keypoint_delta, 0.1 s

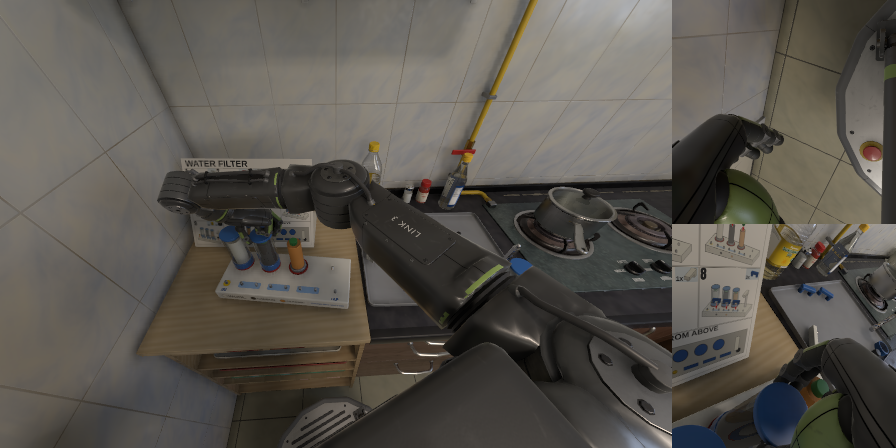R -197 446 402, 1 100 1, 85 -2 53, 50, tips 15 12 125, 24 77 126, 7 77 126, -11 43 56, -22 42 51. L -233 959 -185, 54 61 -59, 69 -71 -10, 96, tips 15 12 123, 21 -106 124, 4 -106 125, -13 -107 122, -28 -104 102. Base. Head -25 45. Camera 1446, 0 71 71, 100 0 0

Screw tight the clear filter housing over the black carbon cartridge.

R501498501508500481490501515t500498500i500501500m500502500r500500500l501499501 L500500500500500500500500500 B500500500 E501500
